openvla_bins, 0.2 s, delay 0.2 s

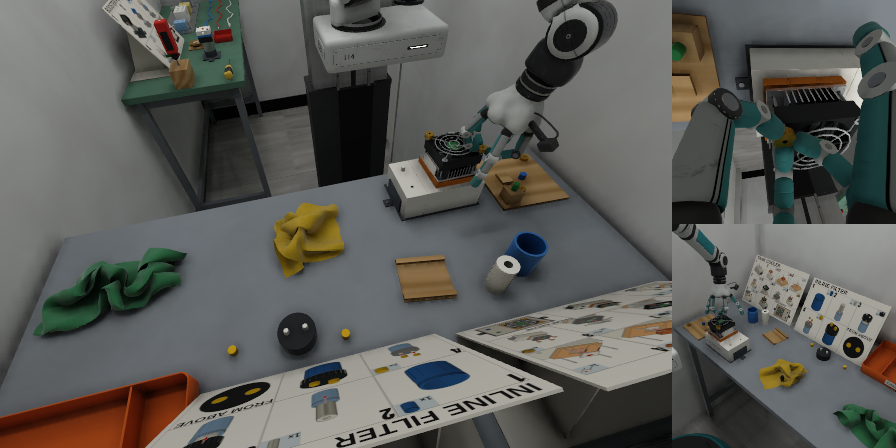R 310 -157 668, -19 51 84, -77 -61 19, 15, tips 0 -13 130, 89 -29 145, 9 13 133, -9 13 133, -90 -29 145. Base. Camera 578, -6 -64 -76

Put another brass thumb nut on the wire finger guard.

128 128 128 135 108 96 24 128 125 128 128 128 128 132 130 130 126 132 130 128 128 128 128 128 128
